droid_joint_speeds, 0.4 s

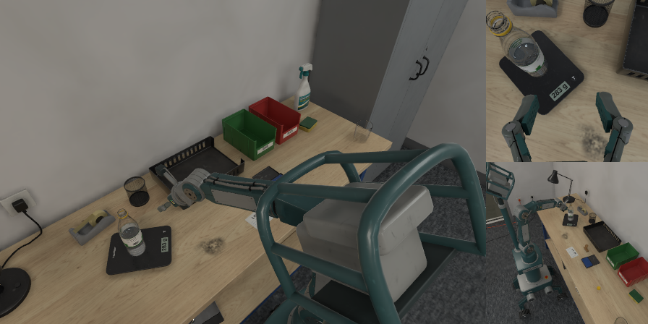R joints -18 0 107 0 30 1, 525 164 252, 64 20 -74, 30 -95 0, 56. Base. Camera -91 416 996, 54 -50 -68, -68 -73 0

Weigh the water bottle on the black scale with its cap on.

[0.44, -0.16, 0.24, -0.01, 0.03, -0.01, 0.20, 0.000, 0.000, 0.000]
